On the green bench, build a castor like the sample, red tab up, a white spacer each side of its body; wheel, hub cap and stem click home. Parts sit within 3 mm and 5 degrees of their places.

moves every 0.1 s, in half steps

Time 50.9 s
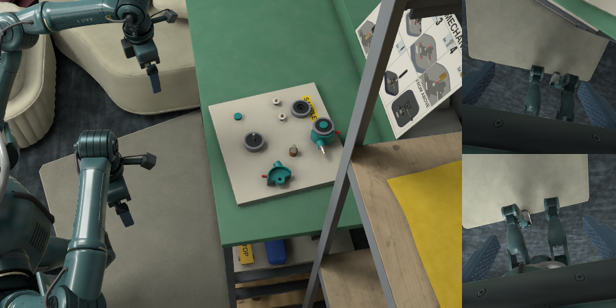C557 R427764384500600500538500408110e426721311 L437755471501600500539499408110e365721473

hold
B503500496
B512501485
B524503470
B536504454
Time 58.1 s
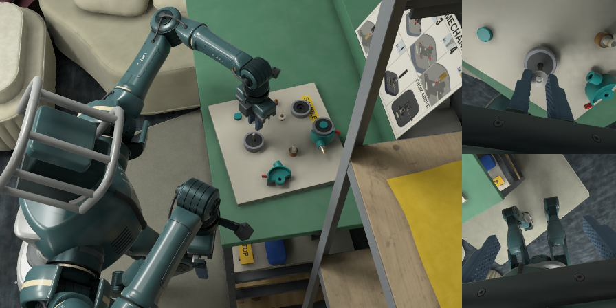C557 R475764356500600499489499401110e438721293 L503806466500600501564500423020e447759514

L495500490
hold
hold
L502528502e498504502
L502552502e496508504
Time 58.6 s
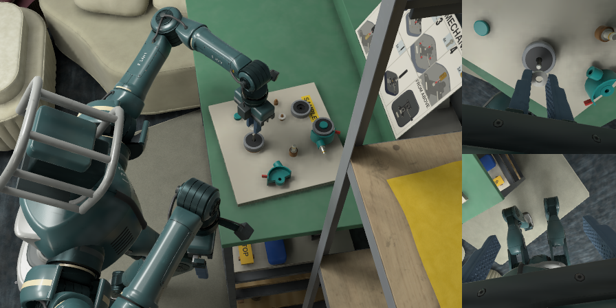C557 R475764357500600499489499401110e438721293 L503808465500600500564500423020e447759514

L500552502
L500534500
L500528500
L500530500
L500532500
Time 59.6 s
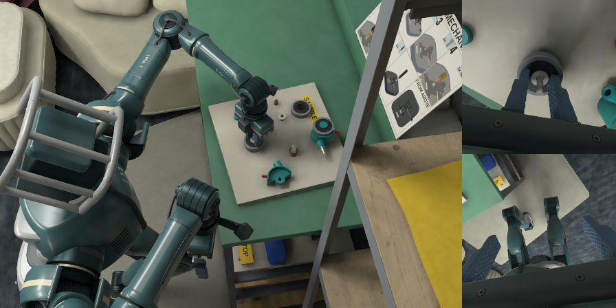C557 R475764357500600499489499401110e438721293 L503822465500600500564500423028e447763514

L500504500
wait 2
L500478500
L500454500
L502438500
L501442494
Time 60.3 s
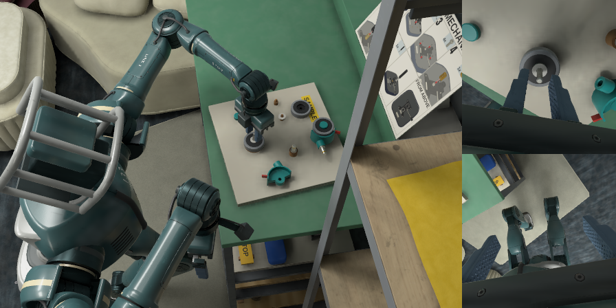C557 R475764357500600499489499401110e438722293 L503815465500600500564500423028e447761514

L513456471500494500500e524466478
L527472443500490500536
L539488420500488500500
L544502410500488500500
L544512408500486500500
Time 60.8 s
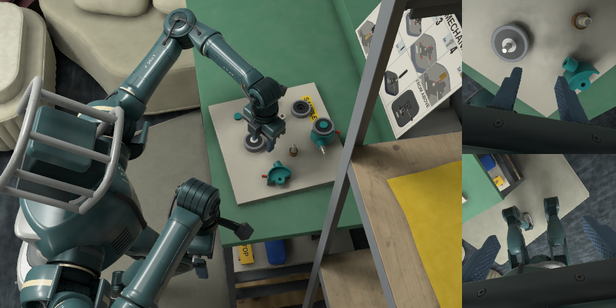C557 R475764357500600499489499401110e438721293 L510808450500600500570500429049e459753504

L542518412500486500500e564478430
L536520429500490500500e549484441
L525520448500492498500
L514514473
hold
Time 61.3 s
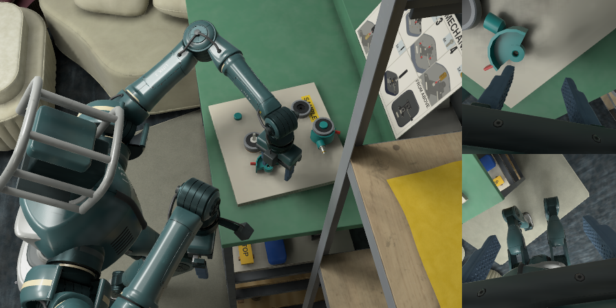C557 R475764357500600499489499401110e438721293 L518813433500600500576500435064e471749490

hold
hold
hold
L495492508
L486484519500498500500
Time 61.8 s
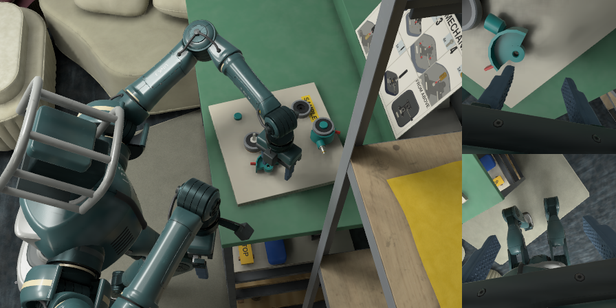C557 R475764356500600500489500401110e438721293 L518812434501600500576500435064e471749491

L475484534500496500500
L468494545500494502500
L470506543500494502500
L477514532500496500500
L487512517500498500500
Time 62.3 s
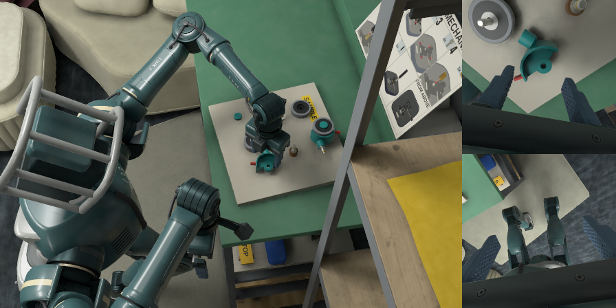C557 R475764357500600500489500401110e438721293 L511812444500600500579500438064e463751500

hold
hold
hold
L500518500
L500536500
L500546502
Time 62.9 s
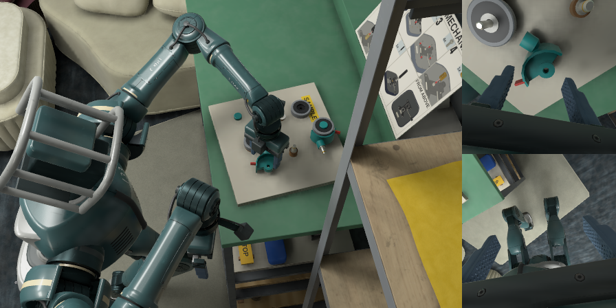C557 R475764357500600499489499401110e438721293 L511816444500600500579500439064e463753501

L500544502
L500536500e504506500
L500524500
L500512498
hold
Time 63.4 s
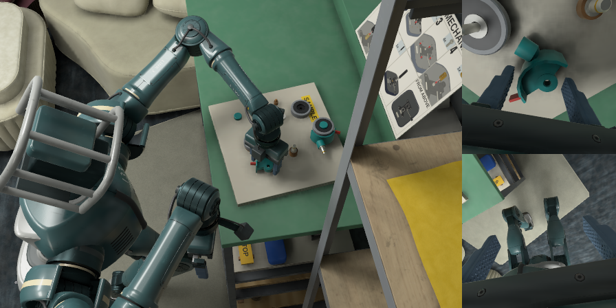C557 R475764357500600499489499401110e438721293 L511824444500600500579500439064e464755501

hold
L500498500500500500474
hold
hold
hold
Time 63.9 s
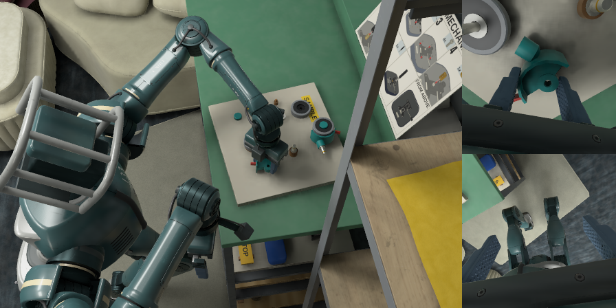C557 R475764357500600499489499401110e438721293 L511824444500600500579500439047e464755501

hold
hold
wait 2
L500482500
L500460502
L497440508500502500500
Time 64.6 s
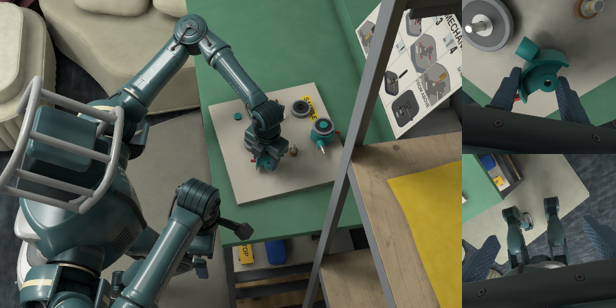C557 R475764357500600499489499401110e438721293 L510818444500600500579500438046e463754501

L492434521
L482438542500502500500
L473450563500502500500
L466470575500504500500
L467488577e438524546
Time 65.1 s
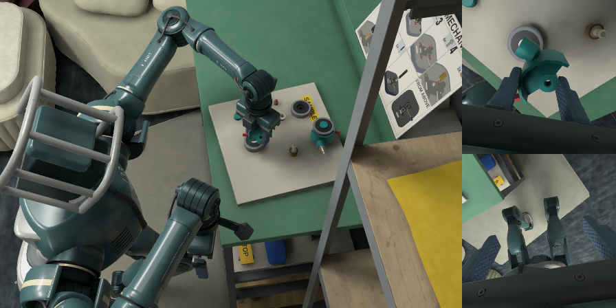C557 R475764357500600500489500401110e438721293 L504806458501600499577499436046e453755509

L471504563
L480514544
L490512523
hold
L500500500
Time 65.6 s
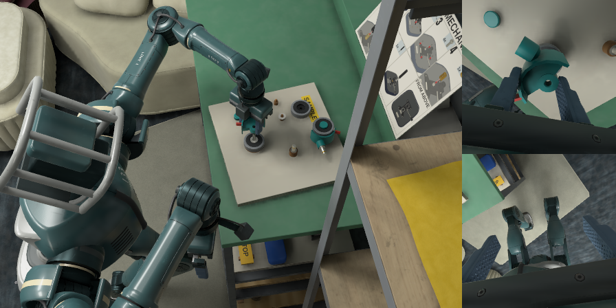C557 R475764357500600500489500401110e438721293 L501808466500600500577500436046e445760515

L500500500500502500500
hold
L500500500500500500500
hold
L500502500
L500514500
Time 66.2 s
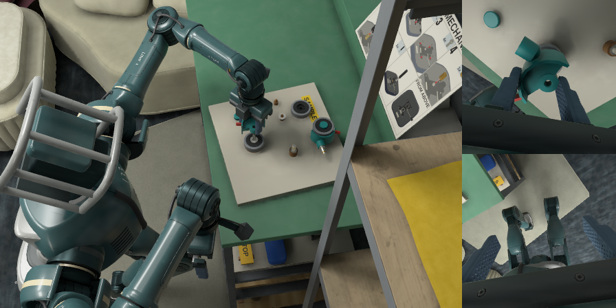C557 R475764357500600499489499401110e438721293 L501808466500600500577500436046e445760515

L500528500
L500532500
L500530500
L500538500
L500546500
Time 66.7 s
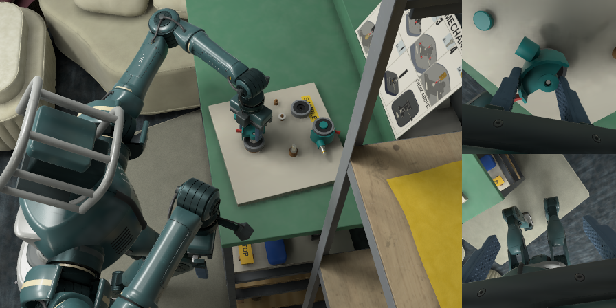C557 R475764357500600499489499401110e438721293 L501817466500600500577500436046e445762516

L500534500
L500512500500500500510
L500500500
hold
hold
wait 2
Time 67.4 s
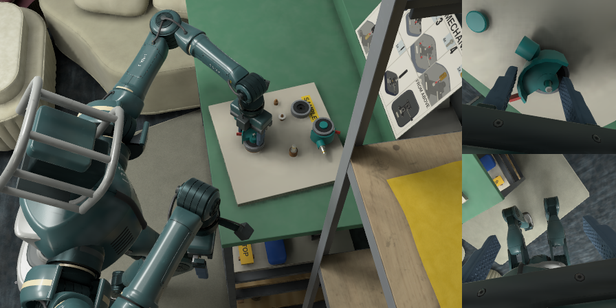C557 R475764357500600499489499401110e438721293 L501820466500600500577500436056e445763516

L500464500
L504432504
L524436518e503478494
L544470538500500500480e507484493
L561498555e515492491
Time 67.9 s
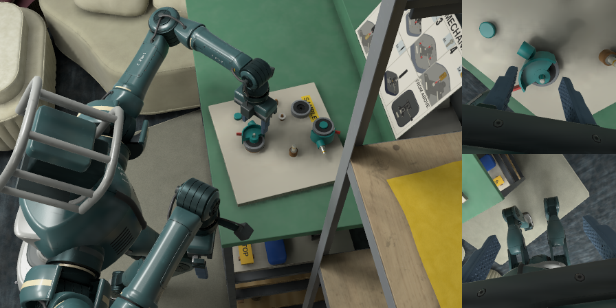C557 R475764356500600500489500401110e438721293 L505810470500600500577500436052e446760515

L568512560e517496490
L570520560
L565524558
L552526548
L537526533
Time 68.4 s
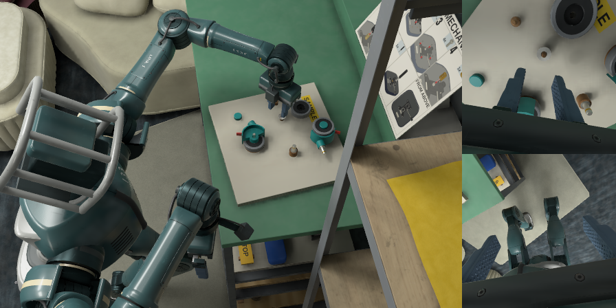C557 R475764357500600499489499401110e438721293 L521814485499600500577500436036e452760511

L520516516
hold
hold
L500500500
L500504500
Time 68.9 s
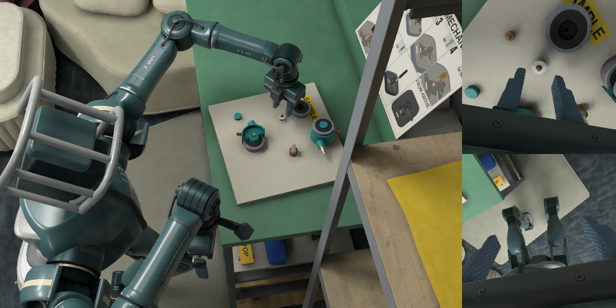C557 R475764357500600499489499401110e438721293 L524816487500600500577500436036e453760511

L500522500
L500540500
L500544502
L500534500
L500518500
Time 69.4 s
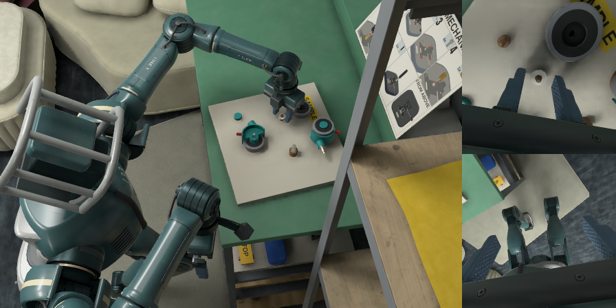C557 R475764357500600499489499401110e438721293 L524825487500600500577500436036e454763511

hold
hold
L500500500500500500480
hold
hold
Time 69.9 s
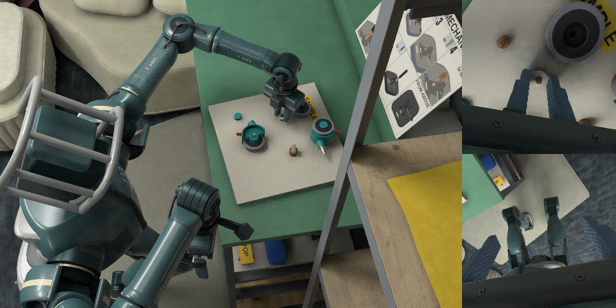C557 R475764357500600499489499401110e438721293 L524825487500600500577500436021e454763511

hold
hold
hold
L500480500500500500494
L498460496
L482448481
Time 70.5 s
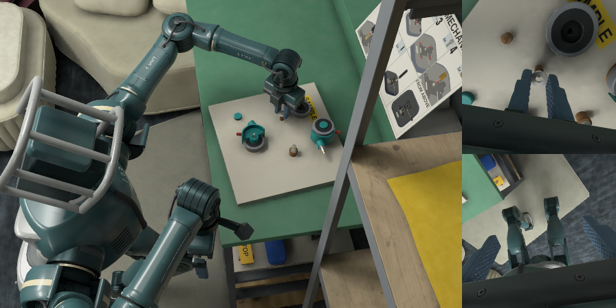C557 R475764357500600499489499401110e438721293 L523820487500600500577500436020e453762511

L465448463e479482508
L451450448
L442454439
L438460433
L438466435
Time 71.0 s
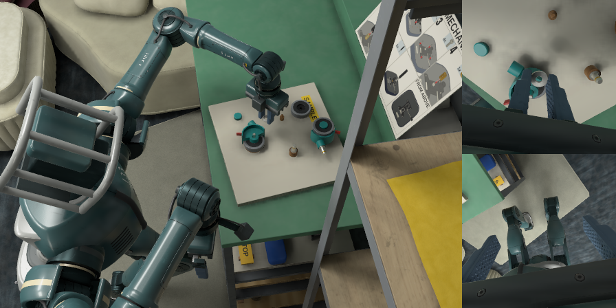C557 R475764357500600499489499401110e438721293 L510808472501600500577500436020e448759513

L447478444
L460492457
L478498476
hold
hold
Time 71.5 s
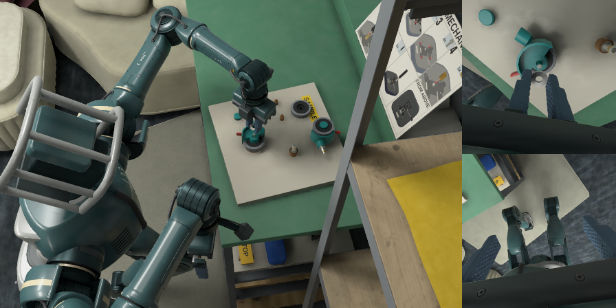C557 R475764357500600499489499401110e438721293 L503806464500600500577500436020e447758513

hold
L502528502
L502554502e498512504
L500552502e500510502
L500532500e496506504
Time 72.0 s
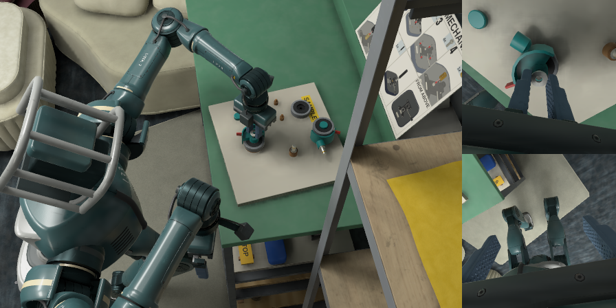C557 R475764357500600499489499401110e438721293 L503814465500600500577500436020e447760514

L500524500
L500522500
L500514500
L500506500500500500510
L500502500500500500507
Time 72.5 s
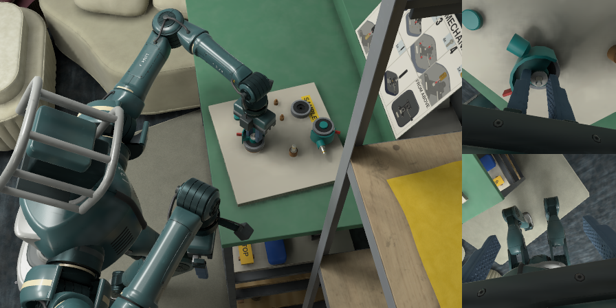C557 R475764357500600499489500401110e438721293 L503818465500600500577500436026e447761514

hold
L500500500
hold
hold
hold
L500470500
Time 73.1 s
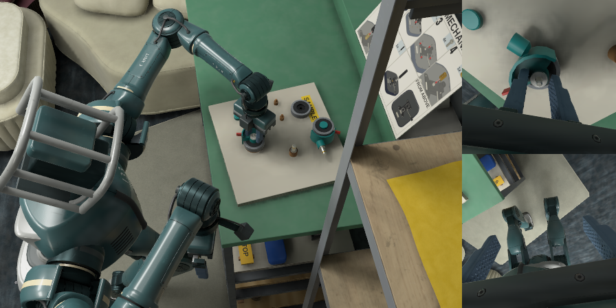C557 R475764357500600499489499401110e438721293 L503818465500600500577500436027e447761514

L504446504
L528450522
L552474542500500500540
L569494558500500500540
L576504566500500500540e525490484
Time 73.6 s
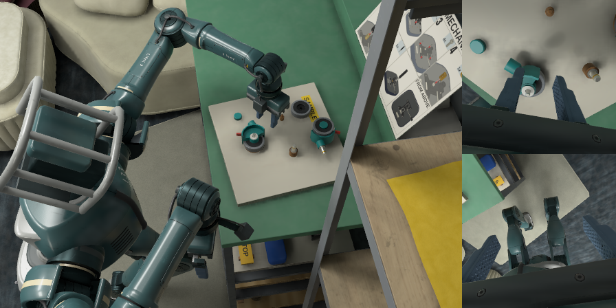C557 R475764357500600499489499401110e438721293 L514809474500600500577500436044e449759512

L580512567500500500537
L582516567
L580520565
L576522564
L563524553
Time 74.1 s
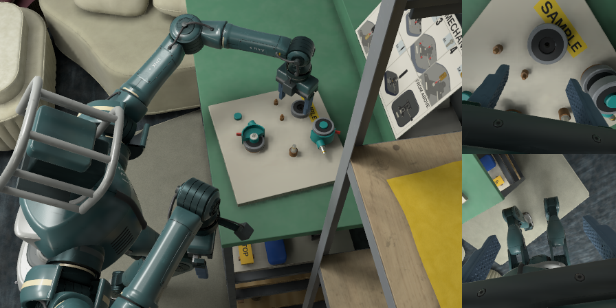C557 R475764357500600499489499401110e438721293 L534814491499600499577500436076e460758506

L548524538
L526514520
L509506507
hold
hold
L500500500
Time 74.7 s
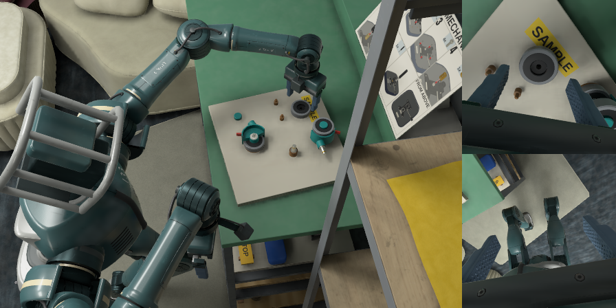C557 R475764357500600499489499401110e438721293 L538816495500600500577500436076e464760502

hold
L500512500
L500532500
L500544502
L500540502
L500526500
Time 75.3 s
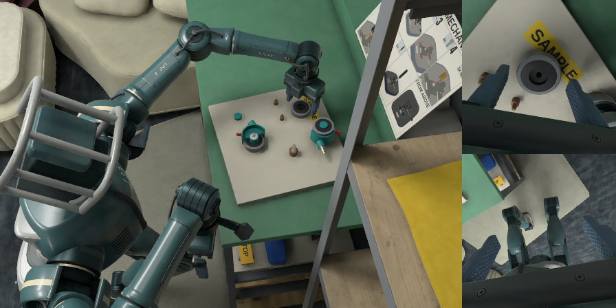C557 R475764357500600499489499401110e438721293 L538824495500600500577500436076e464763503

hold
L500502500
L500500500500500500472
hold
hold
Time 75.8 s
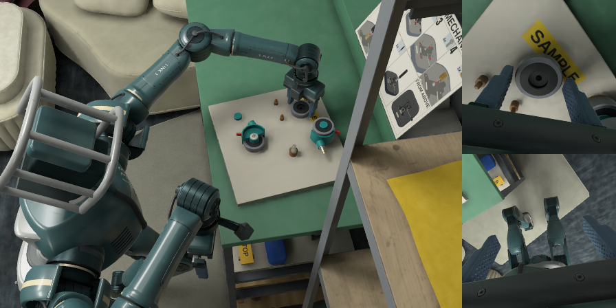C557 R475764357500600499489499401110e438721293 L538825495500600500577500436062e464763503

hold
hold
hold
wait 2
L500480500e498488498
L496460498e494476499
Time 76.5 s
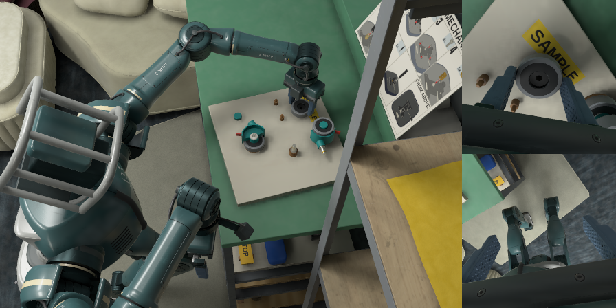C557 R475764357500600499489499401110e438721293 L538823495500600500577500436059e464762503

L480444484e479476510
L461442465e468476519
L439448449e454484530
L424460438e451490532
L418474433
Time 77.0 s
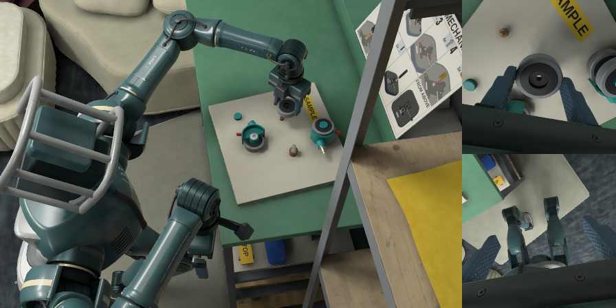C557 R475764357500600499489499401110e438721293 L525810483501600500577500436059e456757508

L415482429
L415488427
L418494431
L431502442
L448508456
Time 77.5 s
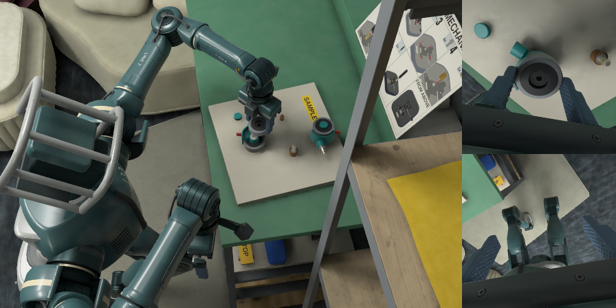C557 R475764357500600500489499401110e438721293 L505808467501600500577500436059e448759513

L472506474
hold
hold
hold
L500504500
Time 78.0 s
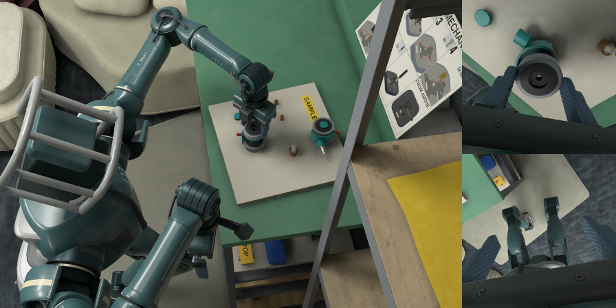C557 R475764357500600499489499401110e438721293 L503809465500600500577500436059e447759514

L500510500
L500516502
L500520502
L500520500
L500518500
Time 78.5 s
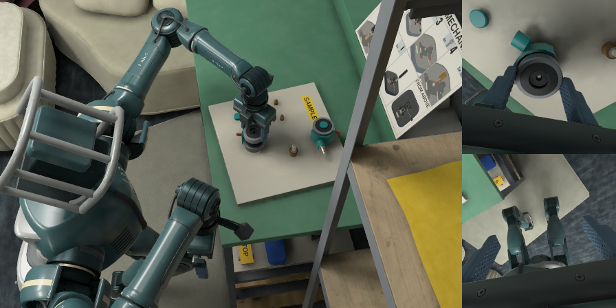C557 R475764357500600499489499401110e438721293 L503813465500600500577500436059e447760514

L500518500
L498522500e500502500
L498532500e500502500
L498538500
L498540500
